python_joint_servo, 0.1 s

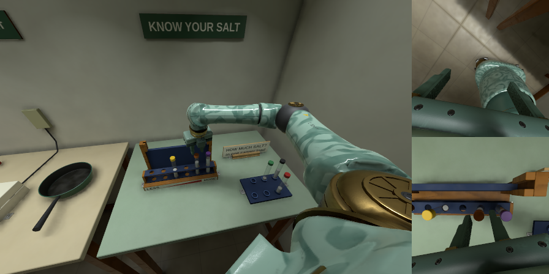R joints 86 55 -87 101 103 -97 90, 519 -306 990, 20 -5 -98, -24 -97 0, 34. L joints -11 9 -7 119 52 -126 55, 278 239 761, 0 0 -100, 0 -100 0, 110. Torso joints 365. Base. Head -38 37. Camera 125 -53 1417, 63 -49 -60, -61 -79 0
right.servo_j([1.503, 0.960, -1.510, 1.754, 1.799, -1.693, 1.575])
right.gripper.move(0.034)
left.servo_j([-0.195, 0.159, -0.115, 2.081, 0.902, -2.208, 0.962])
left.gripper.move(0.110)
torso.move(0.365)
base.move(0.000, 0.000, 0.000)
head.move(-0.657, 0.643)

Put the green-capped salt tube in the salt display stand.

right.servo_j([1.525, 1.061, -1.500, 1.838, 1.840, -1.721, 1.565])
left.servo_j([-0.195, 0.159, -0.116, 2.082, 0.901, -2.208, 0.963])
head.move(-0.655, 0.644)
